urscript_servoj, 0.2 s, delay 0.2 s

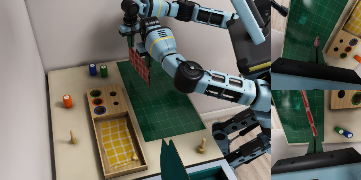R joints 121 19 -74 52 84 -104 93, 655 -194 199, -2 5 -100, 87 50 0, 2. L joints 126 0 -82 62 92 -104 3, 554 -27 208, -2 5 -100, 87 49 0, 3. Torso joints 381. Base. Camera 527 1046 1066, 6 -72 -69, -100 -9 1
servoj([2.1138, 0.3400, -1.2841, 0.9102, 1.4672, -1.8238, 1.6206]) # right
rq_move(250) # right
servoj([2.1985, -0.0076, -1.4235, 1.0898, 1.6128, -1.8088, 0.0571]) # left
rq_move(249) # left
set_torso([0.381])
set_base([0.000, 0.000, 0.0000])

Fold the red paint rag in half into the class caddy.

servoj([2.1141, 0.3394, -1.2850, 0.9110, 1.4658, -1.8233, 1.6213]) # right
rq_move(244) # right
servoj([2.1985, -0.0077, -1.4238, 1.0886, 1.6135, -1.8108, 0.0562]) # left
rq_move(243) # left
set_base([0.028, -0.033, 0.2297])
